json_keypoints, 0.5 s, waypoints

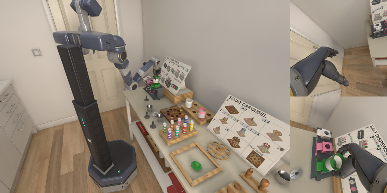R 559 -199 228, 3 -3 -100, 89 46 1, 62, tips 15 8 124, 24 85 126, 6 85 126, -10 40 66, -22 39 59. L 352 369 465, 0 0 -100, -100 0 0, 96, tips 15 12 123, 21 -106 124, 4 -106 125, -13 -107 122, -28 -104 102. Base. Camera -565 -930 803, 68 53 -51, 60 -80 -4
{"right": {"points": [554.9, -195.3, 348.0, 522.2, -218.0, 227.5, 595.1, -179.9, 228.6], "thumb": [15.0, 8.0, 124.3], "index": [24.0, 85.1, 125.6], "middle": [5.7, 85.4, 125.8], "ring": [-9.6, 40.4, 65.7], "little": [-21.6, 38.8, 59.3]}, "left": {"points": [352.7, 369.0, 585.0, 294.5, 368.7, 465.1, 410.5, 368.7, 464.9], "thumb": [15.0, 12.0, 123.1], "index": [21.1, -105.7, 124.2], "middle": [4.0, -106.2, 125.3], "ring": [-12.6, -106.9, 121.5], "little": [-28.2, -104.4, 102.2]}, "base": [0.0, 0.0, 0.000]}

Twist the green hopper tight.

{"right": {"points": [555.1, -197.2, 348.4, 554.9, -241.0, 229.3, 561.8, -158.6, 227.6], "thumb": [15.1, 8.1, 124.3], "index": [24.0, 85.3, 125.6], "middle": [5.7, 85.6, 125.8], "ring": [-9.7, 40.6, 64.9], "little": [-21.4, 38.8, 59.3]}, "left": {"points": [352.6, 368.8, 585.1, 294.3, 368.6, 465.2, 410.3, 368.6, 464.9]}, "base": [0.0, -0.1, 0.000]}
